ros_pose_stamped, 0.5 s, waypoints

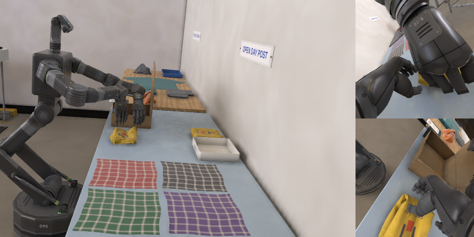R 415 -169 69, -1 -16 -99, 7 99 -16, 41, tips 15 19 124, 21 75 125, 4 75 125, -13 76 122, -27 77 110. L 521 -181 80, 1 -21 -98, -7 98 -21, 41, tips 15 -19 124, 21 -75 125, 4 -75 125, -13 -76 122, -28 -78 110. Base. Camera 531 -2074 674, 12 95 -28, 99 -10 10
right_pose: {position: {x: 0.4151, y: -0.1690, z: 0.0685}, orientation: {x: -0.034, y: -0.996, z: 0.079, w: 0.001}}
right_gripper: {position: 0.0412}
right_thumb: {thumb_x: 0.0149, thumb_y: 0.0187, thumb_z: 0.1239}
right_index: {index_x: 0.0211, index_y: 0.0750, index_z: 0.1249}
right_middle: {middle_x: 0.0037, middle_y: 0.0748, middle_z: 0.1249}
right_ring: {ring_x: -0.0127, ring_y: 0.0757, ring_z: 0.1218}
right_little: {little_x: -0.0275, little_y: 0.0773, little_z: 0.1096}
left_pose: {position: {x: 0.5205, y: -0.1811, z: 0.0804}, orientation: {x: -0.034, y: 0.994, z: -0.105, w: 0.001}}
left_gripper: {position: 0.0414}
left_thumb: {thumb_x: 0.0147, thumb_y: -0.0186, thumb_z: 0.1243}
left_index: {index_x: 0.0208, index_y: -0.0750, index_z: 0.1254}
left_middle: {middle_x: 0.0041, middle_y: -0.0750, middle_z: 0.1251}
left_ring: {ring_x: -0.0128, ring_y: -0.0759, ring_z: 0.1216}
left_little: {little_x: -0.0275, little_y: -0.0776, little_z: 0.1095}
base: {forward: 0.0000, left: 0.0000, turn_left: 0.000}

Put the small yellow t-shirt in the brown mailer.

right_pose: {position: {x: 0.4200, y: -0.1696, z: 0.0236}, orientation: {x: -0.034, y: -0.995, z: 0.095, w: 0.002}}
right_gripper: {position: 0.0415}
right_thumb: {thumb_x: 0.0151, thumb_y: 0.0179, thumb_z: 0.1236}
right_index: {index_x: 0.0208, index_y: 0.0756, index_z: 0.1249}
right_middle: {middle_x: 0.0036, middle_y: 0.0749, middle_z: 0.1250}
right_ring: {ring_x: -0.0127, ring_y: 0.0759, ring_z: 0.1218}
right_little: {little_x: -0.0274, little_y: 0.0773, little_z: 0.1096}
left_pose: {position: {x: 0.5209, y: -0.1866, z: 0.0229}, orientation: {x: -0.035, y: 0.994, z: -0.105, w: 0.003}}
left_gripper: {position: 0.0416}
left_thumb: {thumb_x: 0.0148, thumb_y: -0.0184, thumb_z: 0.1243}
left_index: {index_x: 0.0208, index_y: -0.0751, index_z: 0.1254}
left_ring: {ring_x: -0.0127, ring_y: -0.0759, ring_z: 0.1216}
left_little: {little_x: -0.0275, little_y: -0.0777, little_z: 0.1095}
